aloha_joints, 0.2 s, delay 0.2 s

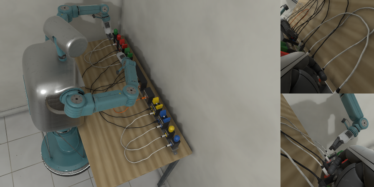R joints 86 3 -94 74 101 -23 -43, 504 200 86, 23 39 -89, -11 92 38, 17, tips 17 24 107, 17 70 108, 7 44 74. L joints 88 70 -81 70 114 -79 -103, 509 477 87, 22 18 -96, 8 98 20, 18, tips 17 -24 107, 17 -70 108, 6 -44 74. Torso joints 247. Base. Camera 24 -882 1295, 33 51 -80, 91 -41 11
[1.532, 1.224, -1.421, 1.229, 1.991, -1.370, -1.806, 0.18, 0.017, -0.024, 0.107, 0.017, -0.070, 0.108, 0.006, -0.044, 0.074, 1.506, 0.046, -1.640, 1.289, 1.757, -0.397, -0.747, 0.18, 0.017, 0.024, 0.107, 0.017, 0.070, 0.108, 0.007, 0.044, 0.074, 0.247, 0.000, 0.000, 0.000]

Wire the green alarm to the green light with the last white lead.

[1.676, 1.371, -1.351, 1.426, 1.990, -1.549, -1.662, 0.29, 0.017, -0.016, 0.106, 0.016, -0.077, 0.107, 0.007, -0.044, 0.075, 1.806, 0.083, -1.749, 1.551, 1.617, -0.328, -0.271, 0.28, 0.016, 0.017, 0.106, 0.016, 0.077, 0.108, 0.007, 0.044, 0.074, 0.247, 0.000, 0.000, 0.000]
